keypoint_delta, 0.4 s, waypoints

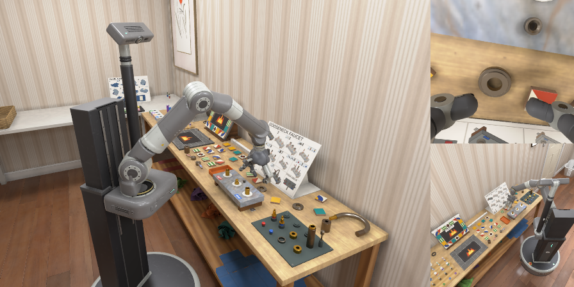R 222 757 1331, 8 99 7, -53 -1 85, 52, tips 0 -39 161, 30 123 158, 0 36 163, -30 125 157. Base. Camera 822, -1 39 92, 100 1 0

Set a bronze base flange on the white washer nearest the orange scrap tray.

R508512496510499506498501498t500500500i500502498m500500500r500499501 B500500500
